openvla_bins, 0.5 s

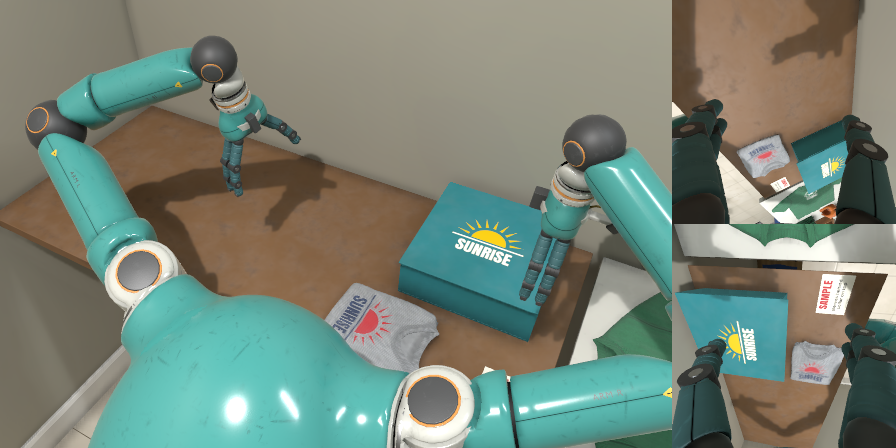R 317 48 927, 1 62 78, -39 72 -57, 126, tips 0 -75 145, 12 74 147, -12 74 146. L -133 -115 1124, 24 60 76, 72 -64 27, 126, tips 0 75 145, 12 -74 146, -12 -74 147. Base. Camera 897, 0 -74 -68

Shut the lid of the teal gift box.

done
